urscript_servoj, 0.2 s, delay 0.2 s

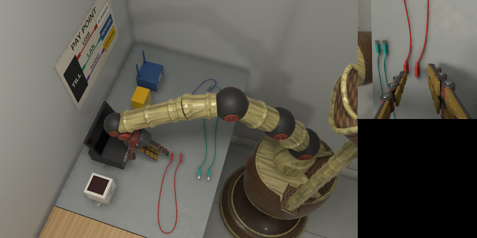R joints -25 38 5 72 3 96 94, 546 256 83, -49 -18 -85, 80 30 -52, 42. Torso joints 83. Camera 234 709 1408, 21 -42 -88, -90 -43 -1
servoj([-0.4370, 0.6710, 0.0827, 1.2597, 0.0470, 1.6713, 1.6462])
rq_move(174)
set_torso([0.083])

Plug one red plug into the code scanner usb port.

servoj([-0.4366, 0.6693, 0.0803, 1.2560, 0.0468, 1.6779, 1.6461])
set_torso([0.069])
